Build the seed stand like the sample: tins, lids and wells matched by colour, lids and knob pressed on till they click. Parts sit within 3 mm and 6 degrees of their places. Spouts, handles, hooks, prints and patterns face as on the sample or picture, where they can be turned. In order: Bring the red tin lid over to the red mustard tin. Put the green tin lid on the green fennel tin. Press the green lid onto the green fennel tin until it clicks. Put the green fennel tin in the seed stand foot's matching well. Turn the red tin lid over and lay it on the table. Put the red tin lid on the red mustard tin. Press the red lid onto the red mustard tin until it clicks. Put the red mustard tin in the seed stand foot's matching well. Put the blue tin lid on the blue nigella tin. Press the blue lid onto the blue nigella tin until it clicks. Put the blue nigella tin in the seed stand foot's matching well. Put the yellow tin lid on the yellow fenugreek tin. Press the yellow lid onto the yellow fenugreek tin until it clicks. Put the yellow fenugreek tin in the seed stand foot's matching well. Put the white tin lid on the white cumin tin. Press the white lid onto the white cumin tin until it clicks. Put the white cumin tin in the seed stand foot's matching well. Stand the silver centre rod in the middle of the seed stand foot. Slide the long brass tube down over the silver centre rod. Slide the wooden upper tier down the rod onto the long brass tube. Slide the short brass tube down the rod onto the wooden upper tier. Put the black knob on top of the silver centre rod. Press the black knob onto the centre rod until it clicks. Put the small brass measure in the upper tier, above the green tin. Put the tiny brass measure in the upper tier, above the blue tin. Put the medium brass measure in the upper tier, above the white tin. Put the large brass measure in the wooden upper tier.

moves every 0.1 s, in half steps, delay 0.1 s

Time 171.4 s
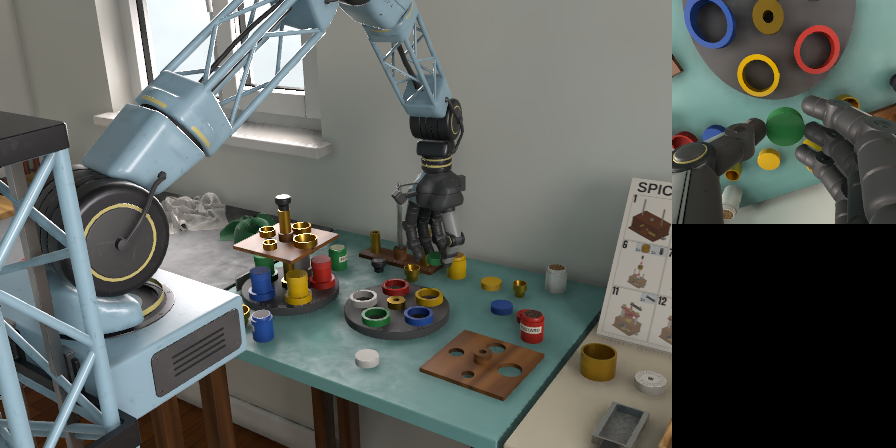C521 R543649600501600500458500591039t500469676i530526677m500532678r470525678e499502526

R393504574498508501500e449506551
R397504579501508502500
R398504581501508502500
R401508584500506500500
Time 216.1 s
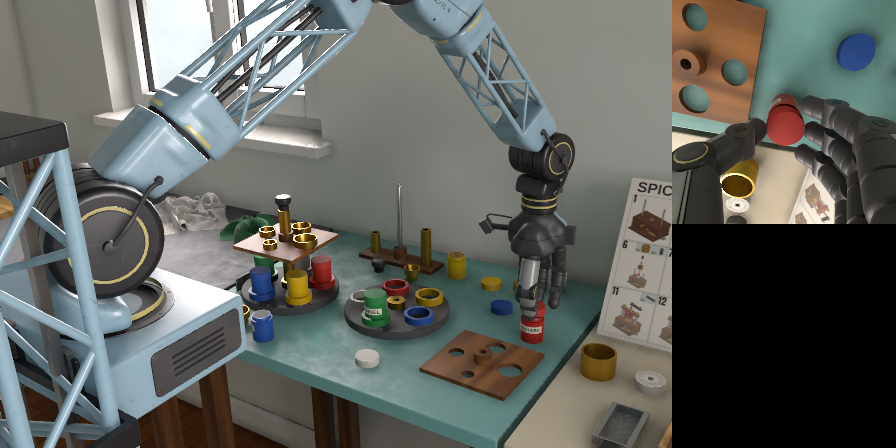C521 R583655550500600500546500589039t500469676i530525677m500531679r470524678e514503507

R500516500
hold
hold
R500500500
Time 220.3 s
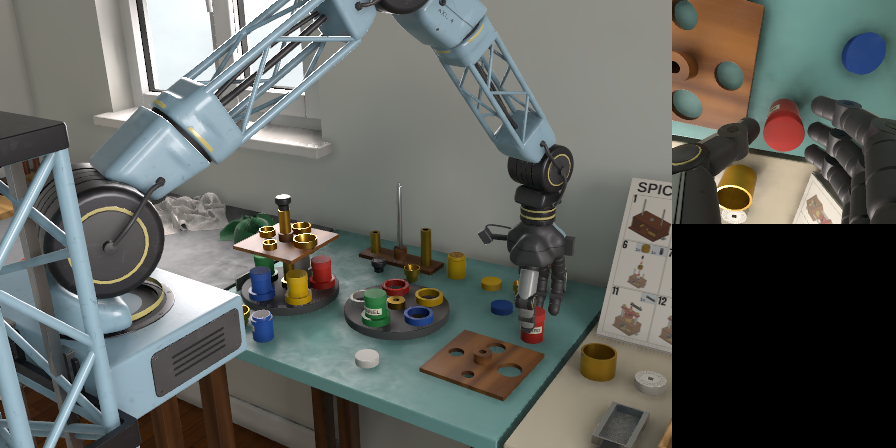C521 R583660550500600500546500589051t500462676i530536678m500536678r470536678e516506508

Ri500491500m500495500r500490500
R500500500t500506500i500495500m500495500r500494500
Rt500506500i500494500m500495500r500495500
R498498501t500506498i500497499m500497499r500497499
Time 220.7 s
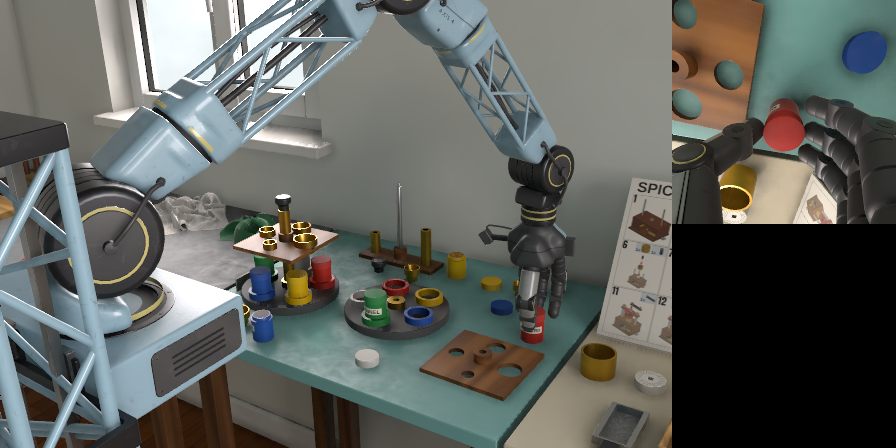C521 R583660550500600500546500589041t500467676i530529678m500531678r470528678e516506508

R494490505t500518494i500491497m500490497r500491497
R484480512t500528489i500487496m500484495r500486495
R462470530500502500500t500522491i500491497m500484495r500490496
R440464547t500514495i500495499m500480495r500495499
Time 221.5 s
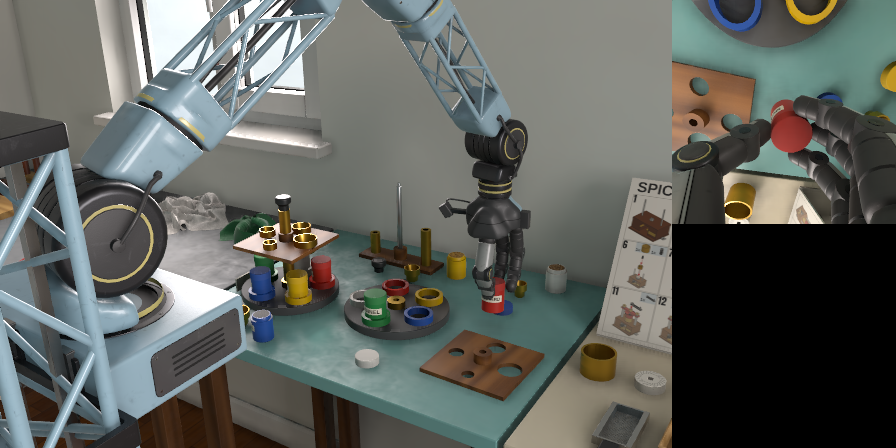C521 R564651565500600500549500587037t500475674i530518675m500536679r470517675e504498515

R400482579503504500500t500503499i500503501m500486497r500503501
R398486578501506502500t500502499i500504501m500488497r500503501
R398490578501506502500t500502500r500503501
R401494578500506500500m500488497
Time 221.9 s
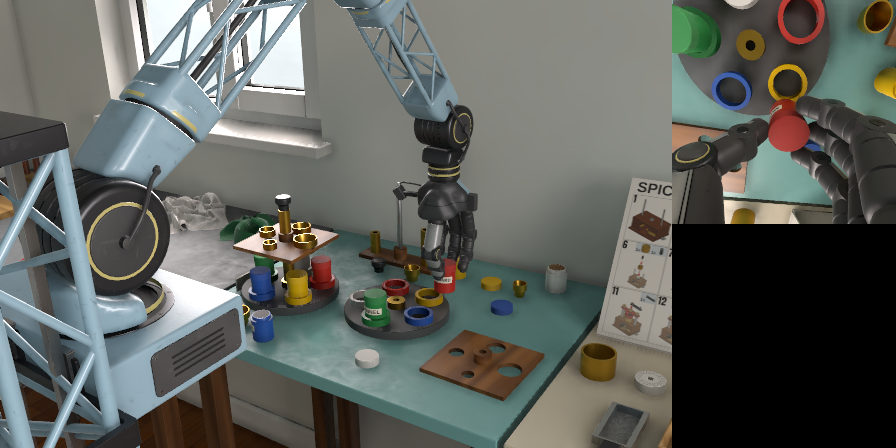C521 R544647582501600501553499585038t500472675i530521676m500534679r470520676e492493523

R411496571502504499500t500506499m500486497r500500501
R423502561t500508498i500499500r500499500
R447508542501502502500
R467512526m500489498
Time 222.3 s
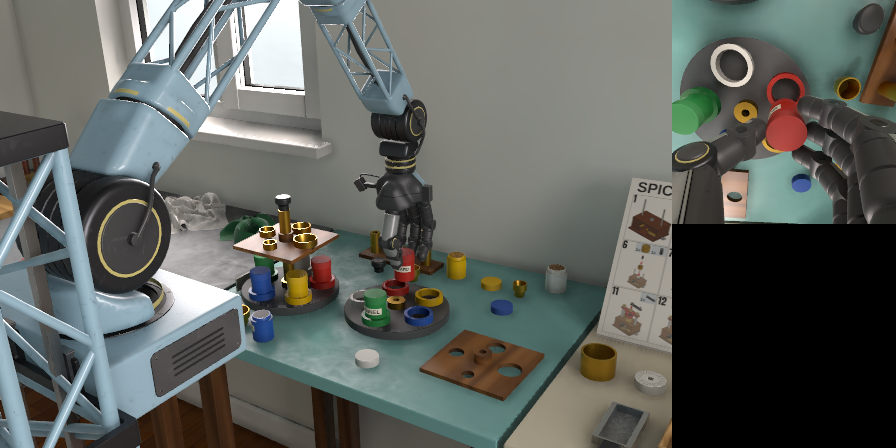C521 R526647596501600502555498584038t500471676i530522677m500532679r470521677e480492531

R486508511500502500500t500507498m500490498
Rt500506498i500501500
Rt500505499m500490498r500501501
Rm500491498r500501500
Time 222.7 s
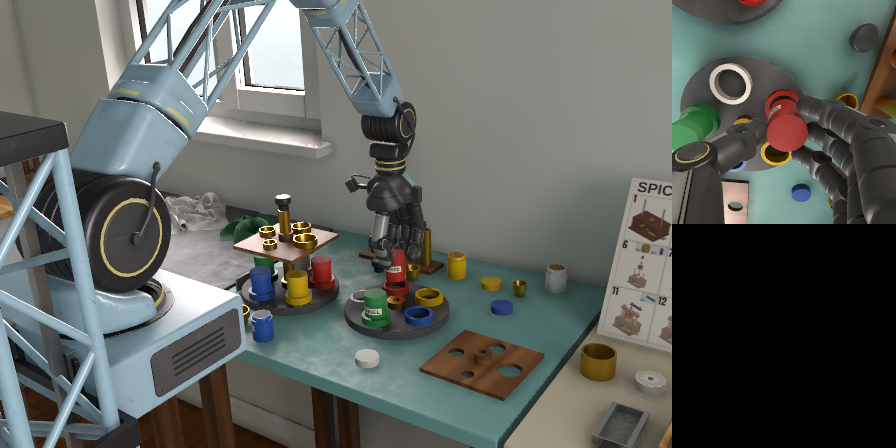C521 R523649598501600502556498583038t500471676i530521677m500533679r470520677e478493534

Rt500504499
Ri500501501
R500502500500502500500m500490498r500501500
R500504497500508500500m500489497
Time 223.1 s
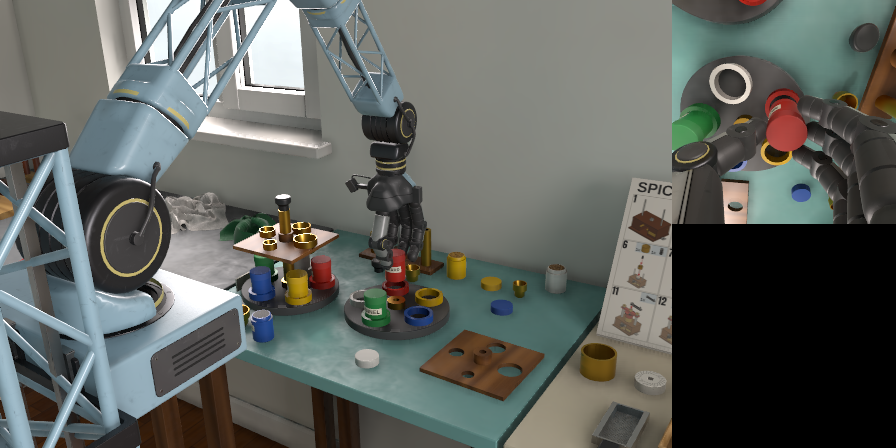C521 R523649598501600502556498583039t500470676i530523677m500532679r470521677e478493534

R500508497500510500500
R499510498
R500516500t500506499
R500520500i500499500r500499500
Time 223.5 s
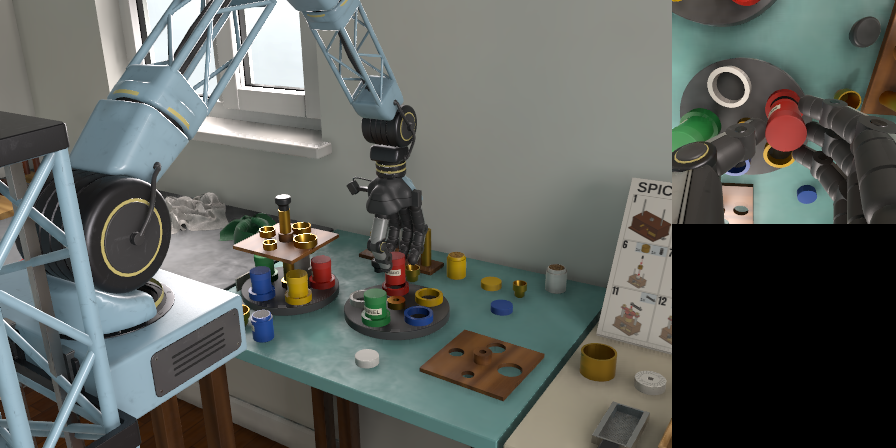C521 R523650598501600502560498580038t500470676i530523678m500532678r470522677e478494535

R500522500t500507498i500499499
R500520500
R500514500m500491498
Rt500506498
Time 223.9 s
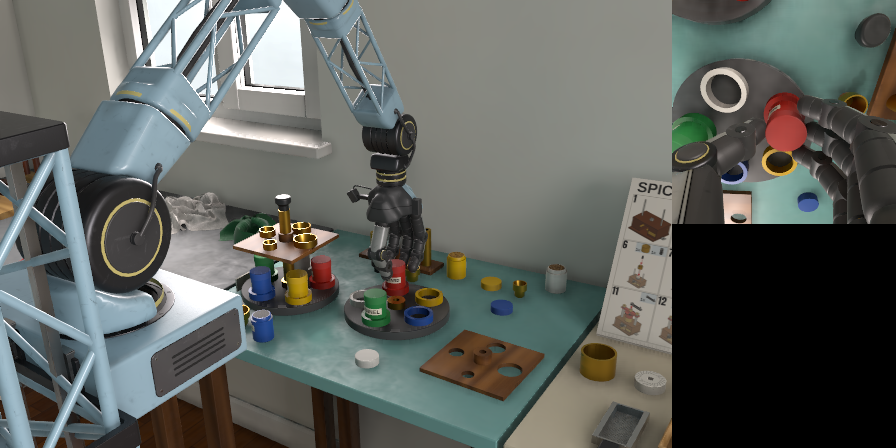C521 R523655598501600502560498580038t500470676i530522677m500532678r470521677e479496537

hold
Rm500490497
Rm500489497
R500502500t500503499m500495499
Rt500501500m500500501
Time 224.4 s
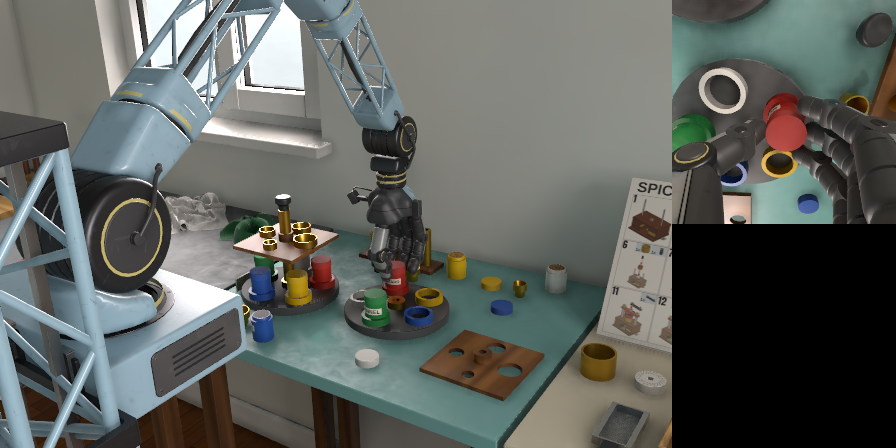C521 R523655598501600502560498580038t500470676i530522677m500532678r470521677e479497537

Rt500499500i500501500m500501500r500501500
Rm500501500
Rt500499500i500502500m500501499r500502500
Rt500499500i500502500m500501500r500502500
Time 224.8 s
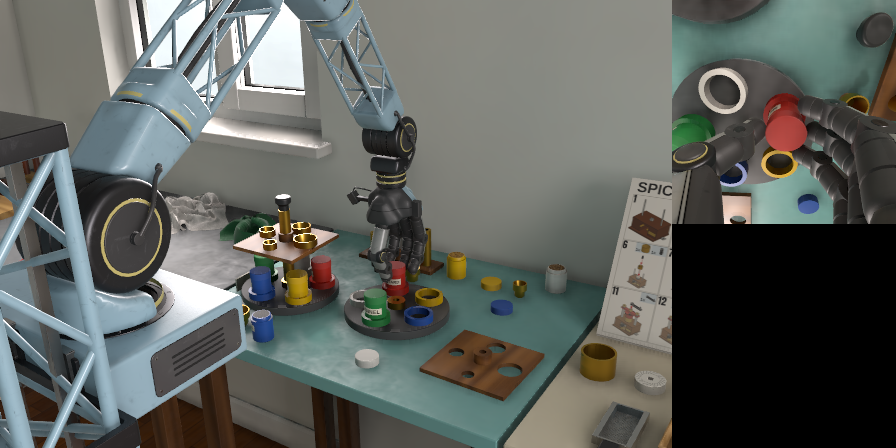C521 R523656598501600502560498580041t500469676i530523677m500533679r470522677e479497537

Rt500495500i500506500m500505500r500506500
Rt500490500i500512501m500507500r500513501
Rt500488500i500515501m500510500r500516501
Rt500489500i500515501m500510500r500516501
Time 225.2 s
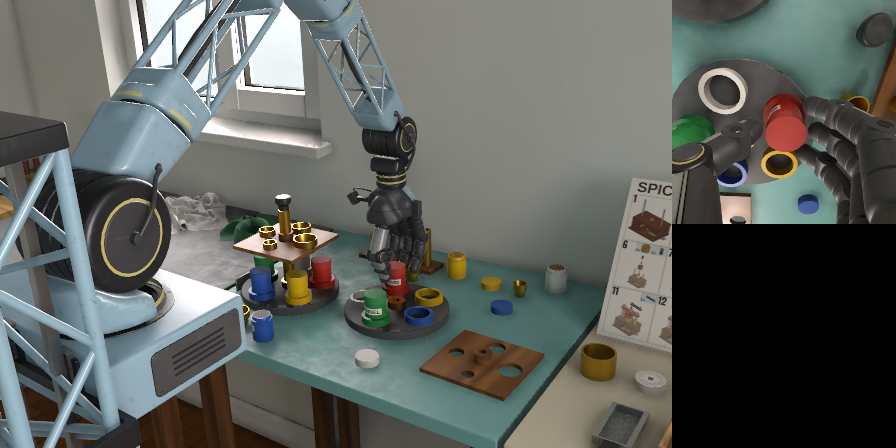C521 R523656598501600502560498580052t500463676i530530677m500538679r470530678e479497537

Rm500506499
Rt500496500m500502499
hold
Rm500498500
Ri500501500r500501500
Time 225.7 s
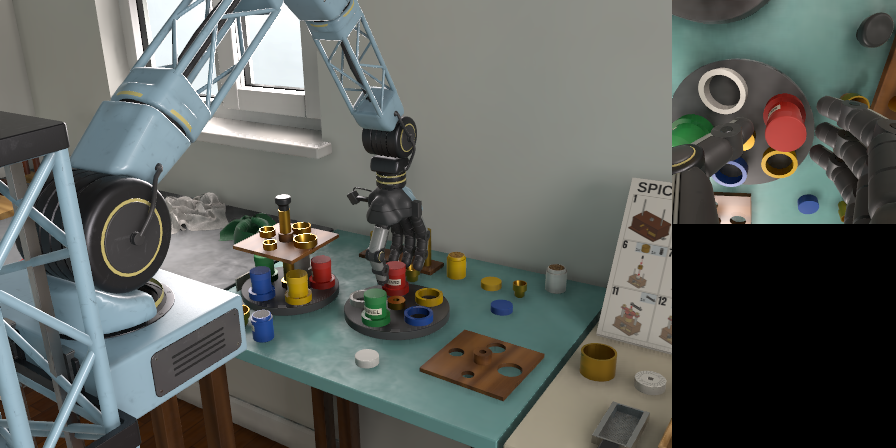C521 R523656598501600502560498580066t500455676i530542678m500544678r470543678e479497537

hold
R502492499
R505482496500502500500
R515474493500510500500
R531470488500520500500
R554472481500534500500
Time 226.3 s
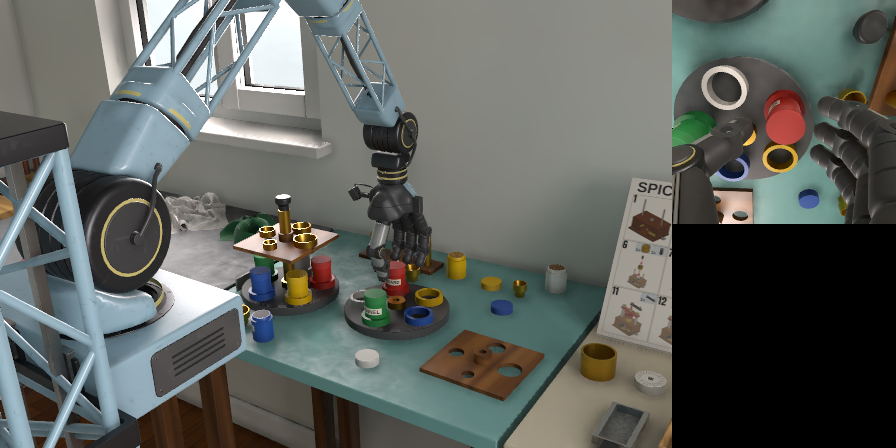C521 R524653597501600502562498579065t500454676i530543678m500543678r470543678e479495536

R576478473500548500500
R594492467498560501500
R605504462500566503500
R611514460500570503500
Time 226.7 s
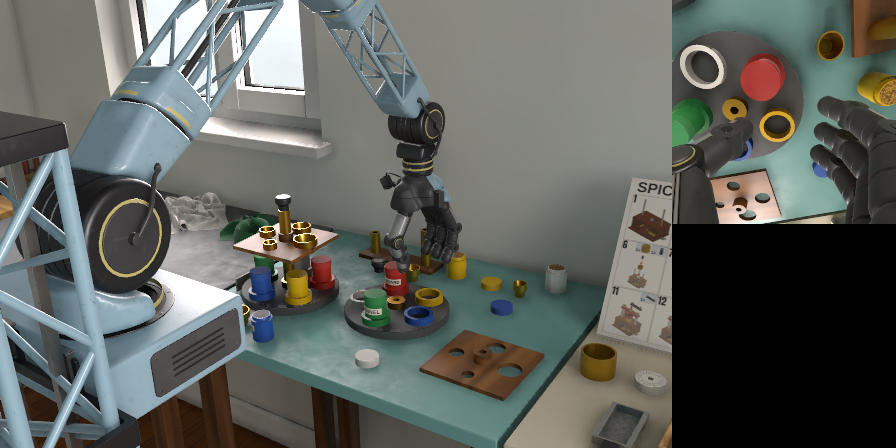C521 R539648592502600501583498555065t500454676i530543678m500543678r470543678e482496534

R613522459500570500500
R605530462500566500500
R597536464500562500500
R580542469500550500500
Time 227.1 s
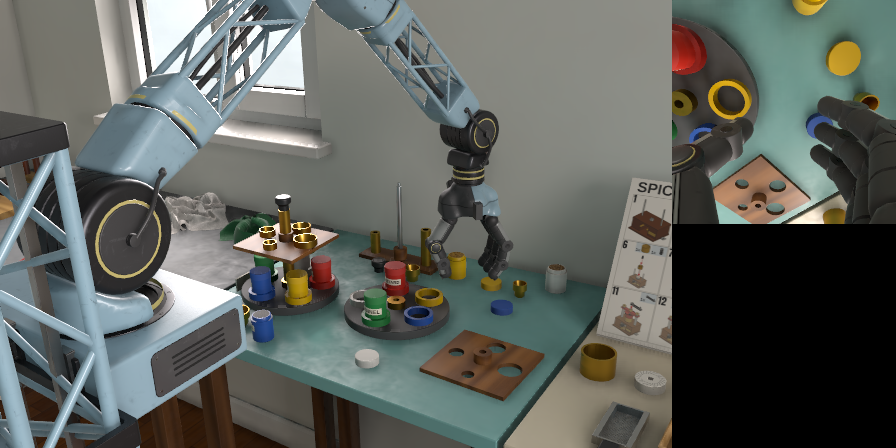C521 R561652584500600500600500509065t500454676i530543678m500543678r470543678e491505535

R558544480500536500500
R534542488500522500500
R516534495500512497500
R505524496500504497500
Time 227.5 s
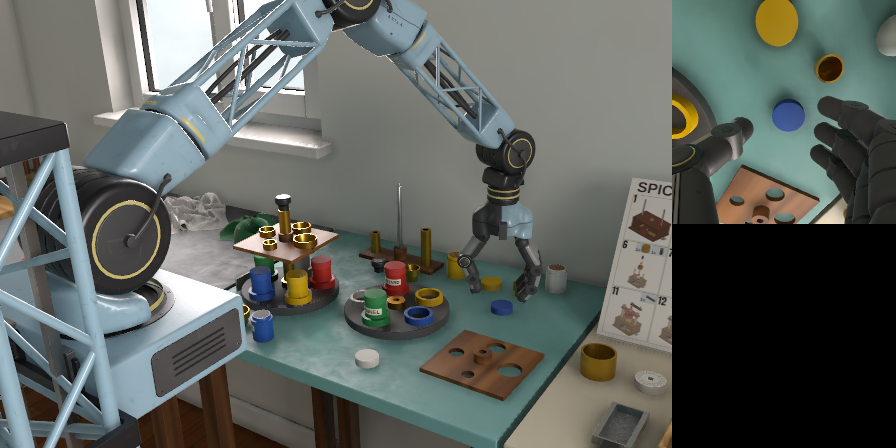C521 R574661579499600500598501481065t500454676i530543678m500543678r470543678e499516537

hold
hold
hold
hold
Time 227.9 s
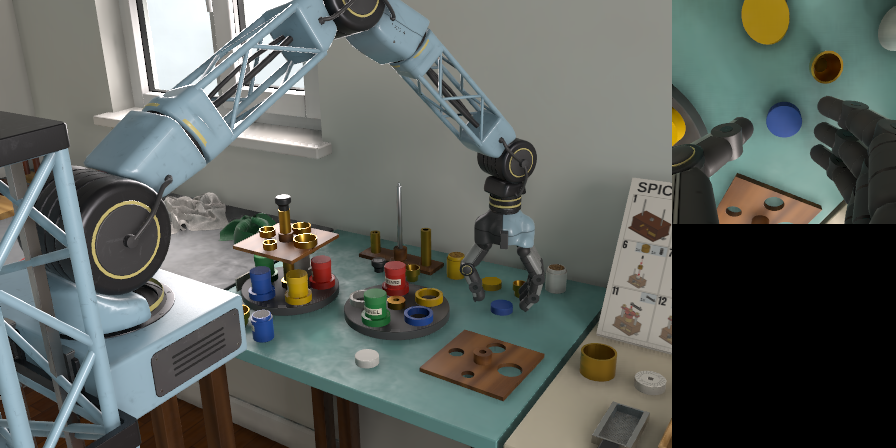C521 R575664579500600500598500479065t500454676i530543678m500543678r470543678e499517538

R500514500t500504500i500497500m500497500r500496500
R500528500t500507500i500493500m500493500r500493500
R500528500t500510500i500490500m500490500r500490500
R501516502t500512500i500488500m500488500r500489500
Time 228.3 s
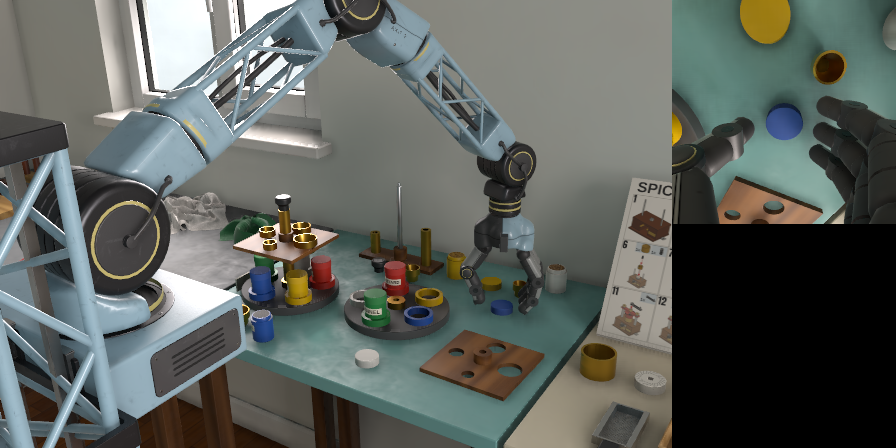C521 R575667579500600500598500479061t500457676i530541678m500541678r470540678e500519538

Rt500512500i500489500m500488500r500489500
Rt500504499i500499500m500499500r500498500
Rt500507498i500498499m500498499r500496499
R502504499m500498499
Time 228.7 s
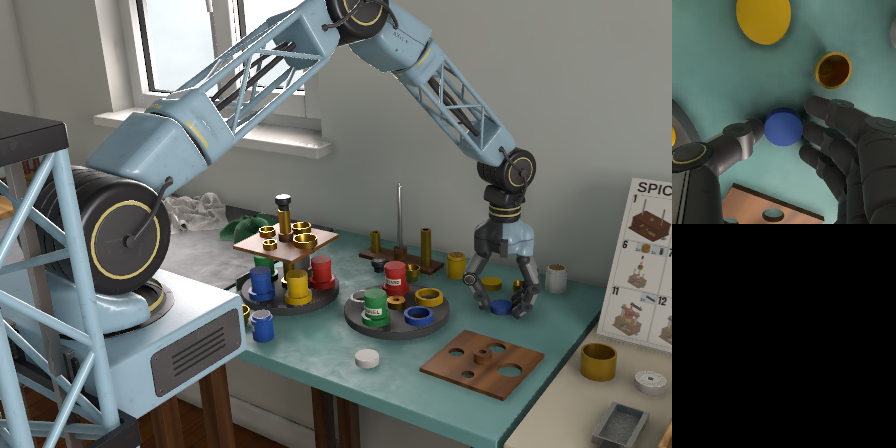C521 R575669579500600500598500479040t500467676i530529678m500530678r470529678e501520539

Ri500497499m500495499r500497499
R499500498i500498500
R496488498
R489470499
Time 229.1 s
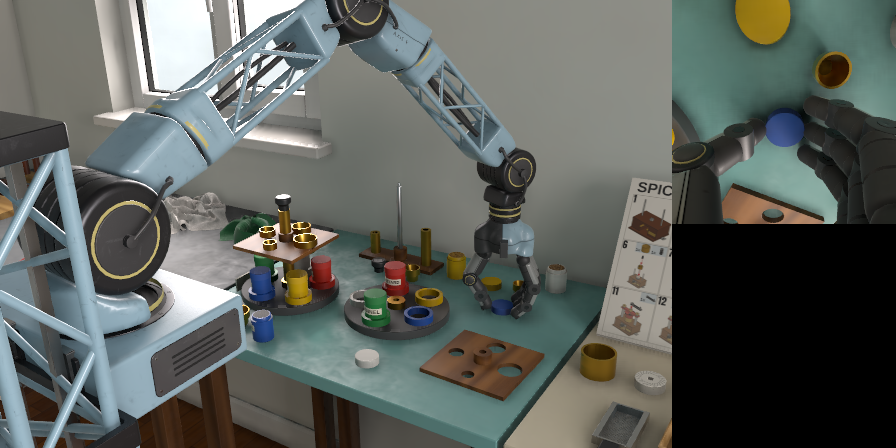C521 R575669579500600500598500479039t500469675i530528677m500531678r470527677e501520539

R463446496
R435432492
R404430489
R385440484
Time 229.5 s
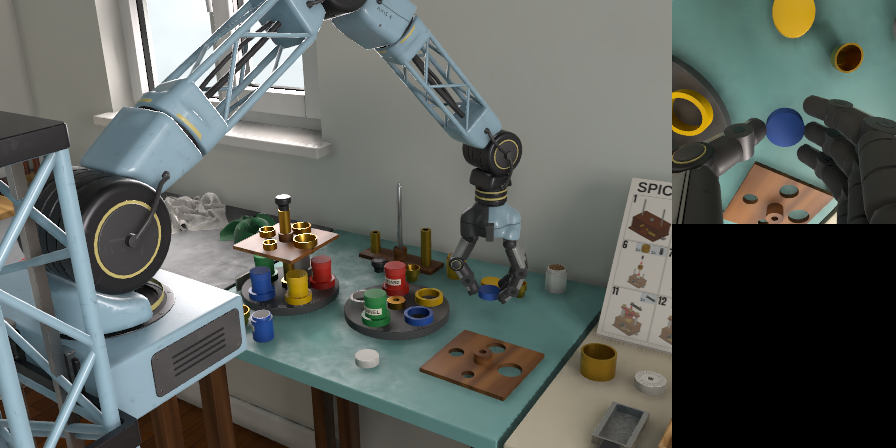C521 R566658578501600501598500479039t500469675i530528677m500532678r470527677e495510537

R374452482e416418490
R368460482e414426489
R365468482498496501500e418434486
R365476482498492501500
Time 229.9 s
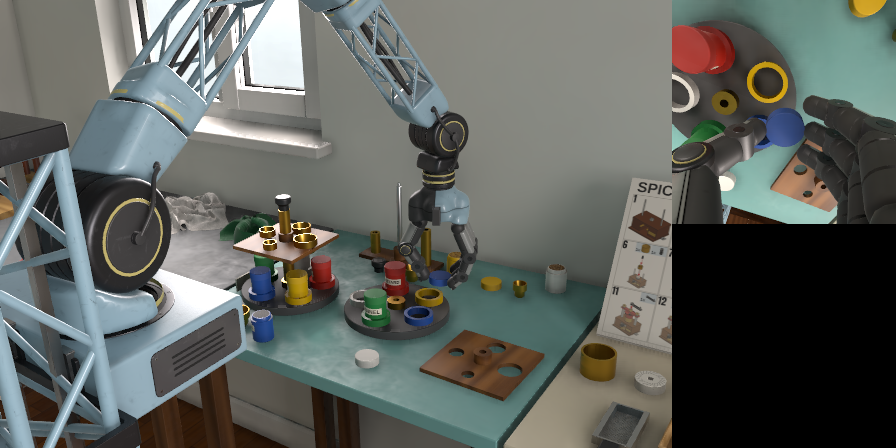C521 R540648574501600501598499479039t500469675i530528677m500532678r470527677e478493534

R365482482498486501500
R363488481498480501500
R363492481500474503500
R363496481500472503500
